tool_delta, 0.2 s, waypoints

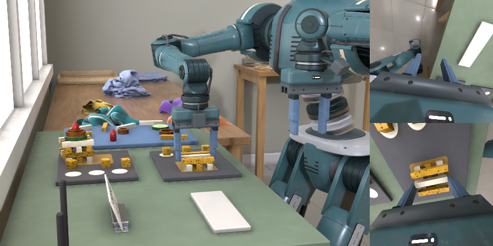R 27 340 1250, 1 100 0, 98 -1 21, 77. L 252 224 1034, 0 100 0, -98 0 -21, 50. Base. Camera 382, 0 20 98, 100 0 0

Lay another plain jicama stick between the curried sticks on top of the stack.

R500500500500500500515 L500500500 B500500500
